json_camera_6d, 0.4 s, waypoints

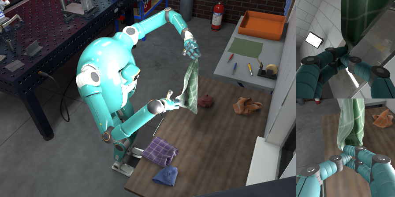R 156 17 1456, 53 -11 84, 80 39 -46, 0, tips 0 -1 141, 12 4 145, -12 4 144. L 263 -231 1407, 11 71 -70, 87 26 41, 0, tips 0 0 141, 12 -5 146, -12 -1 144. Base. Camera 2078, -4 -71 -70
{"right": {"position": [0.156, 0.017, 1.456], "rotation": [0.277, -0.915, -0.294, 0.799, 0.390, -0.458], "gripper": 0.000, "thumb": [0.000, -0.001, 0.141], "index": [0.012, 0.004, 0.145], "middle": [-0.012, 0.004, 0.144]}, "left": {"position": [0.263, -0.231, 1.407], "rotation": [-0.473, 0.655, 0.589, 0.874, 0.264, 0.408], "gripper": 0.000, "thumb": [0.000, 0.000, 0.141], "index": [0.012, -0.005, 0.146], "middle": [-0.012, -0.001, 0.144]}, "base": [0.000, 0.000, 0.000]}

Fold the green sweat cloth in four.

{"right": {"position": [0.149, 0.019, 1.430], "rotation": [0.312, -0.935, -0.168, 0.833, 0.354, -0.425], "gripper": 0.000, "thumb": [0.000, 0.013, 0.133], "index": [0.012, -0.010, 0.138], "middle": [-0.012, -0.009, 0.138]}, "left": {"position": [0.261, -0.230, 1.418], "rotation": [-0.670, 0.597, 0.442, 0.703, 0.321, 0.634], "gripper": 0.000, "thumb": [0.000, -0.014, 0.133], "index": [0.012, 0.011, 0.137], "middle": [-0.012, 0.010, 0.137]}, "base": [0.000, 0.000, 0.000]}
